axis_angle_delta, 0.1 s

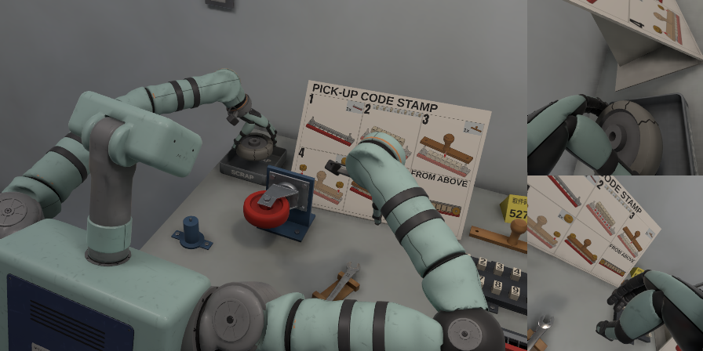R 450 -359 1043, 0 0 -100, 94 -34 0, 25, tips 13 21 105, 18 58 105, 3 58 105. L 725 35 917, -6 10 -99, -71 70 11, 81, tips 13 16 100, 17 -93 101, 4 -92 105. Base. Camera -325 -438 1682, 74 31 -60, 41 -91 3

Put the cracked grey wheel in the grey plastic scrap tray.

right gripper: 2.5; thumb: 0.0 0.0 0.0; index: 0.0 0.1 0.0; middle: 0.0 0.0 -0.1
left position: -0.1 0.0 -0.7; thumb: -0.2 -1.2 0.3; index: -0.1 1.0 0.4; middle: 0.1 1.0 0.1
base: 0.0 0.0 0.0
